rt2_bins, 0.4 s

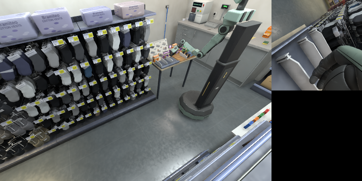R 607 263 912, 39 7 -92, -16 99 0, 15, tips 19 39 149, 31 73 150, 8 73 150, -14 49 79. Base. Camera -871 1411 1900, 67 -20 -71, -35 -93 -6

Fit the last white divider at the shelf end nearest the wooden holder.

0 137 38 127 128 130 126 221 128 128 128 128 128 128 128 128 128 128 128 128 128 128 128
